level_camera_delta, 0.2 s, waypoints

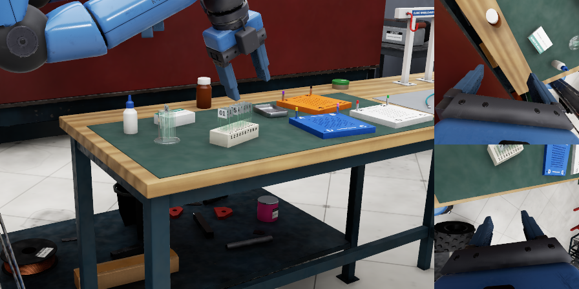R 58 195 994, 27 90 33, 77 -41 49, 61. L -164 152 1469, 7 100 5, -18 6 -98, 94. Camera 1230, 0 30 95, 100 -1 0

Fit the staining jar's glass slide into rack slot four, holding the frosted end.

R466504541489480486492 L500500500
